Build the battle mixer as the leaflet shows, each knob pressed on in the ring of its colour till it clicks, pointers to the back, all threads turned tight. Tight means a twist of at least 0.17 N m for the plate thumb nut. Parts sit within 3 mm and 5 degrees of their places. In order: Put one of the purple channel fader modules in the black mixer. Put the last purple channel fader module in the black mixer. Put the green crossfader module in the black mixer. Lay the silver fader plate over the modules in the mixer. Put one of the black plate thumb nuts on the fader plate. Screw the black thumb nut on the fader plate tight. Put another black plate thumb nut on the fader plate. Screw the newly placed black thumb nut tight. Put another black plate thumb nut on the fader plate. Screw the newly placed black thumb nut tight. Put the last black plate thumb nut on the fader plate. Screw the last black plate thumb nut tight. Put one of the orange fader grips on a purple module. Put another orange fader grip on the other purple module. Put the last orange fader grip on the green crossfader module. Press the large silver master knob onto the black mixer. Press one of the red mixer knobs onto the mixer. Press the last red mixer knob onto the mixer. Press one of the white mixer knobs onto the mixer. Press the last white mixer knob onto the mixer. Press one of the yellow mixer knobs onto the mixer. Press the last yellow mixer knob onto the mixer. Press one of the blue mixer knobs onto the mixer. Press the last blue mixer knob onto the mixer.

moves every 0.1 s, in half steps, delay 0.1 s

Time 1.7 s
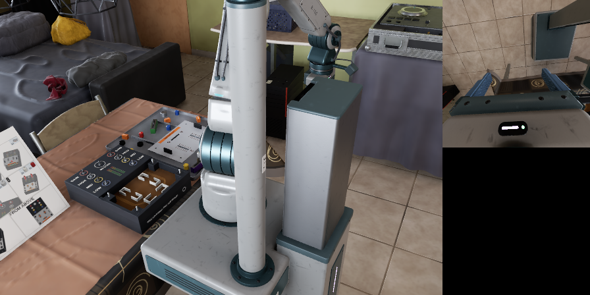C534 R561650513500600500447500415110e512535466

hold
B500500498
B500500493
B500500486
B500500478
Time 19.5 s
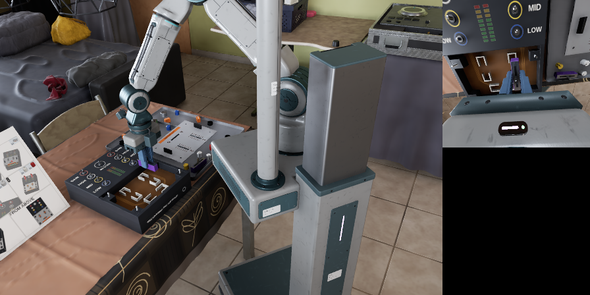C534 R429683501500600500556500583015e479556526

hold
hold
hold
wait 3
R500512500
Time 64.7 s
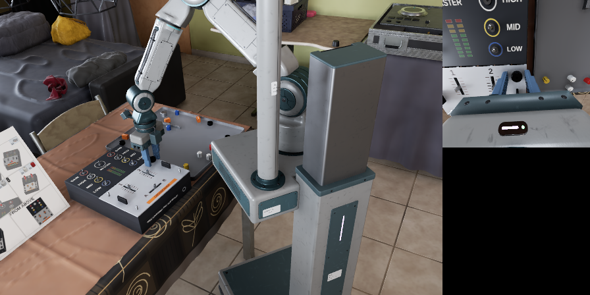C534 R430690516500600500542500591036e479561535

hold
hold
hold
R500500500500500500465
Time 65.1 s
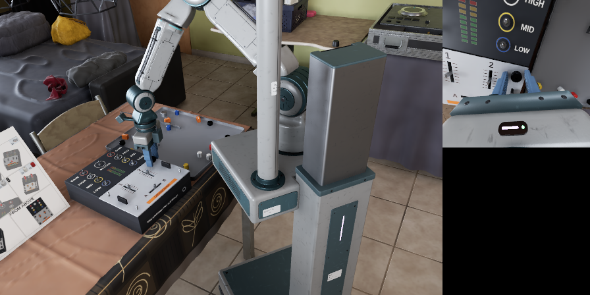C534 R430690516500600500526500597036e479562538

hold
hold
hold
R502500499500508500500
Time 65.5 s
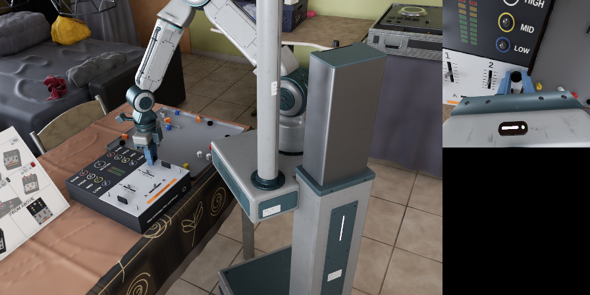C534 R430690516500600500525500597022e479562538

R502500499500548500500
R502500499498590501500
R502500499498610501500
R502500499500614500500e490484450
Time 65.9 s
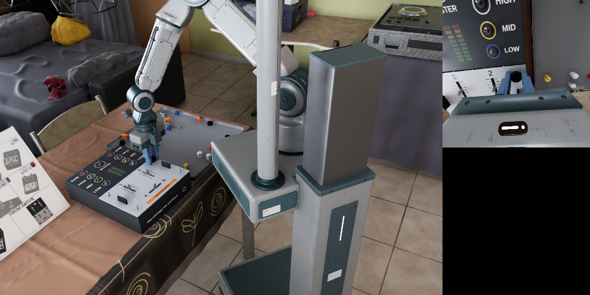C534 R430690516500600500565500576022e479560535

R500500500500614500500
R499500498500612500500
R499500498500612500500
R499500498500612500500
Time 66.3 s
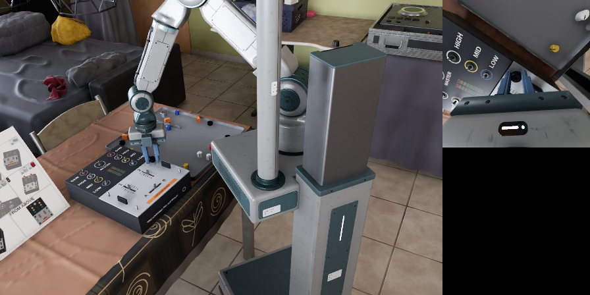C534 R430691516500600500600500500022e477557525

R499500498500614500500
R500500500501614502500
R500500500501612502500
R500500500500612500500e494496452
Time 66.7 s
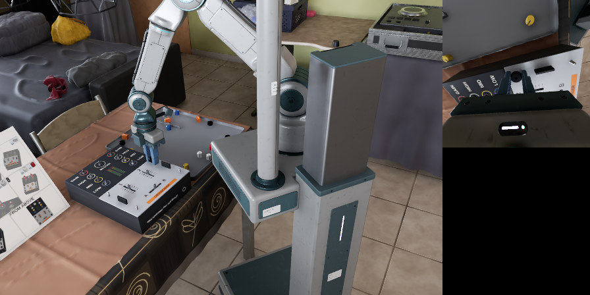C534 R430691516500600500565500424022e475556516

R500500500500612500500
R500500500500612500500
R500498500500612500500
R500498500501612502500
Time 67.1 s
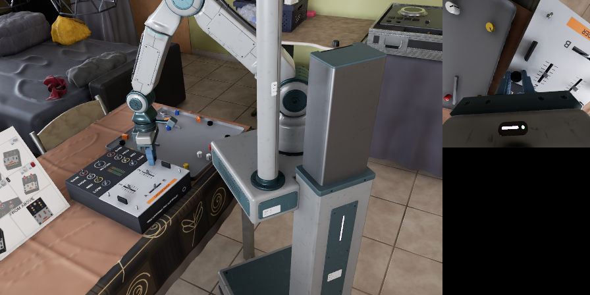C534 R430691516500600500485500401022e474556506

R500498500501612502500
R500498500501612502500
R500498500498612501500
R500498500498612501500
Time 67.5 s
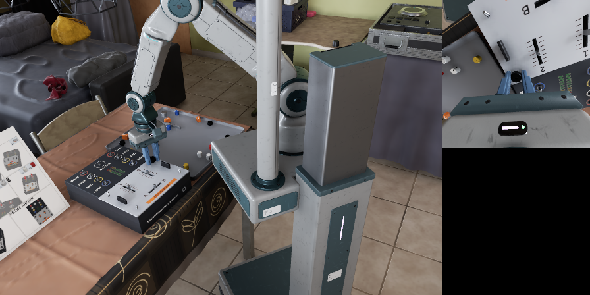C534 R430691516500600500416500446022e472557497

R500498500500612500500e492512449
R500498500500612500500
R500498500500612500500
R500498500500612500500
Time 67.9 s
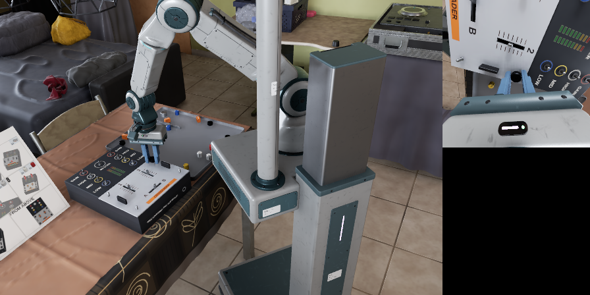C534 R430691516500600500404500529022e470559487

R500498500500612500500
R500498500500612500500
R500498500500612500500e495524450
R500498500500612500500
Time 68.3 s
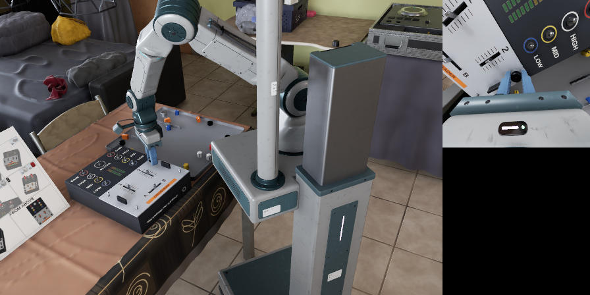C534 R430691516500600500469501595022e469564475

R500498500500612500500
R500498500500614500500
R500498500500614500500
R500498500500604500500e496528462
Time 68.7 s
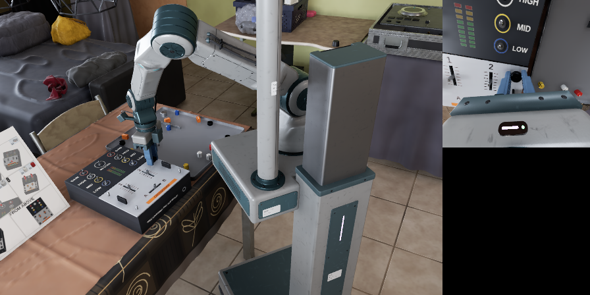C534 R430691516500600500542500591022e468568469

R500498500500564500500
R500498500500522500500
hold
hold
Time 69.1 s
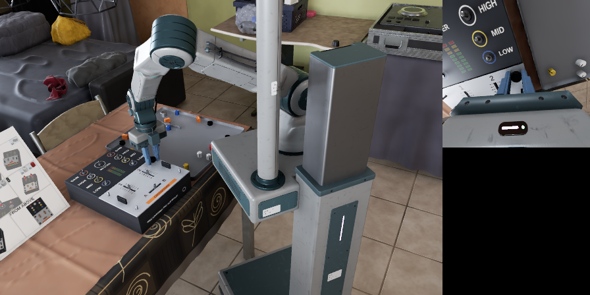C534 R430691516500600500574500567022e467572464

R499498498500500500513
hold
hold
hold
R503502501500474500500
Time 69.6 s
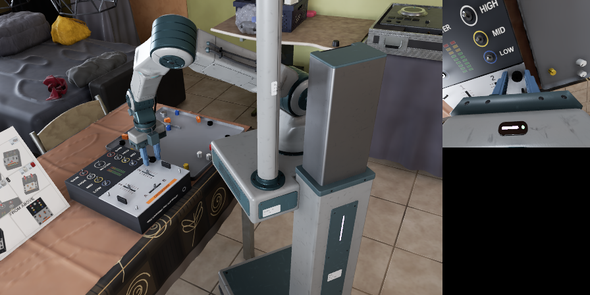C534 R430691516500600500574500567035e467572463

R503500501500428500500
R501500502500398500500
R501500502500388500500e505476535
R500498500500386500500
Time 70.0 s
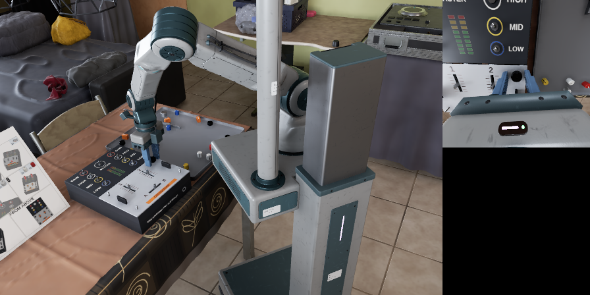C534 R430691516500600500536500593035e468569468

R500498500500388500500
R500500500501388502500
R500500500501386502500
R500500500502388499500
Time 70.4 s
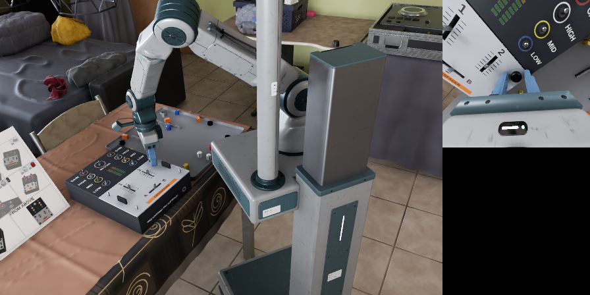C534 R430691516500600500453500588035e469563477

R501500502502388499500
R500498500500388500500
R503500501500388500500e505486540
R500500500500388500500
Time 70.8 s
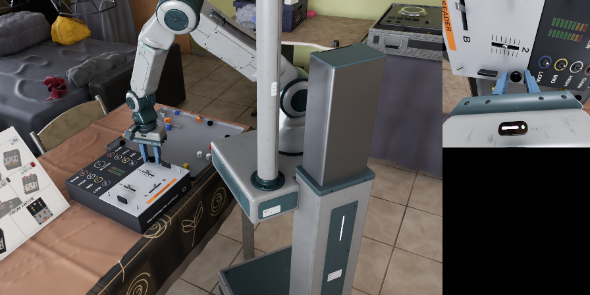C534 R430691516500600500403500522035e471559487

R499500498502386499500
R501500502502386499500
R503500501499388498500
R500500500499388498500
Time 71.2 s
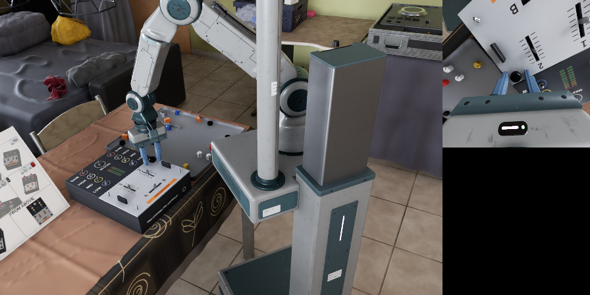C534 R430691516500600501427500432035e472556499

R500498500500388500500
R500498500500388500500
R500500500500388500500
R500500500500388500500
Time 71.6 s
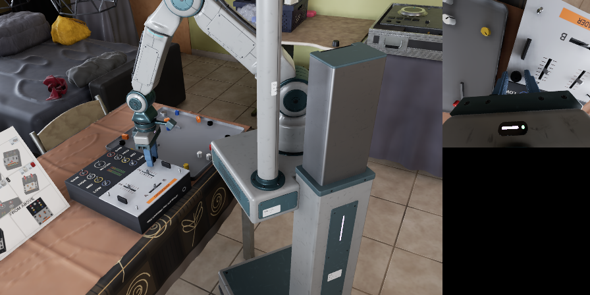C534 R430691516500600500493500400035e474556506

R500500500500388500500
R500500500500388500500
R500500500500388500500e507504534
R502500499500388500500
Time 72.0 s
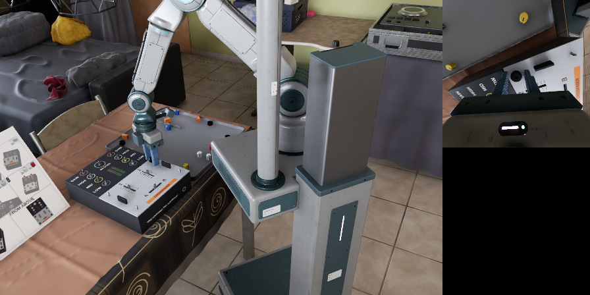C534 R430691516500600499571500429035e475556515

R502500499502388499500
R501500502502388499500
R500500500500388500500
R502500499499388498500
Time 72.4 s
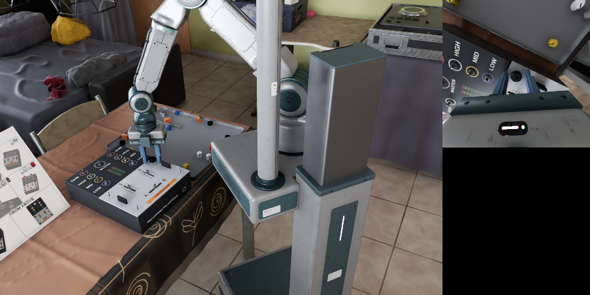C534 R430691516500600500600500507035e477557523

R502500499499388498500
R500500500500388500500
R501500502500388500500
R503500501500414500500
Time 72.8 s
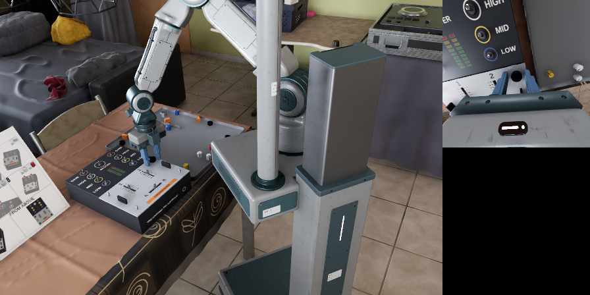C534 R430690516500600500560500580035e479560534

R500500500498460501500
hold
R500500500500500500500
hold
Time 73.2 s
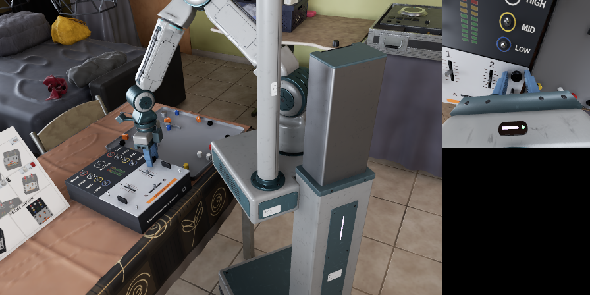C534 R430690516500600500524500597035e480562539

R500500500500500500465
hold
hold
hold
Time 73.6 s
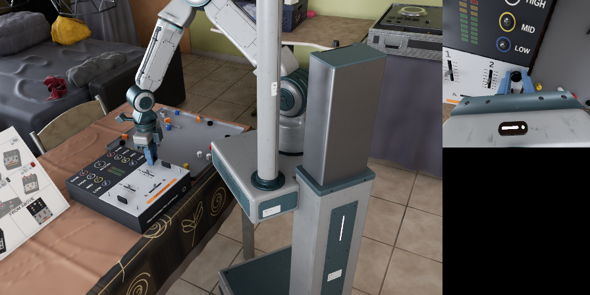C534 R430690516500600500524500597022e480562539

R500500500500526500500e494492483
R500500500500572500500
R500500500500604500500
R500500500500612500500
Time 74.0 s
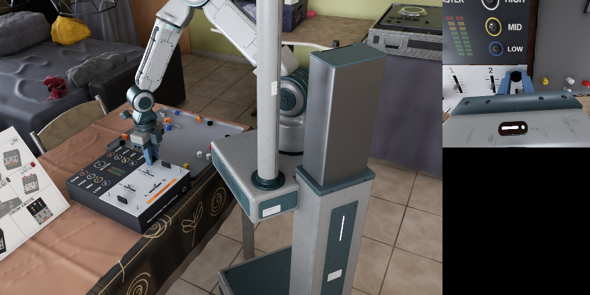C534 R430690516500600500556500583022e479561535

R500500500500612500500
R500500500500614500500
R500500500500614500500
R500500500501612502500
